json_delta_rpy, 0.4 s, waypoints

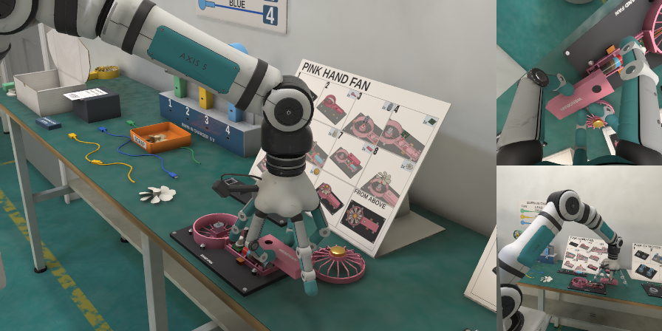R 546 -347 62, 0 0 -100, 100 6 0, 33, tips 0 -26 133, 93 -30 144, 11 21 132, -11 21 132, -100 -32 140. Base. Camera 83 -938 545, 51 76 -40, 83 -56 0

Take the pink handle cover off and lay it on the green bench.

{"arm": {"position": {"x": 1.9, "y": -89.3, "z": -26.3}, "rotation": {"roll": -0.2, "pitch": -0.1, "yaw": 0.0}, "grip": 0.12, "thumb": {"thumb_x": 0.0, "thumb_y": 21.0, "thumb_z": -17.0}, "index": {"index_x": -2.6, "index_y": 0.7, "index_z": 1.0}, "middle": {"middle_x": -2.0, "middle_y": -18.0, "middle_z": -11.0}, "ring": {"ring_x": 1.5, "ring_y": -18.0, "ring_z": -11.0}, "little": {"little_x": -0.5, "little_y": -0.1, "little_z": -0.1}}, "base": {"forward": 0.0, "left": -0.2, "turn_left": 0.0}}
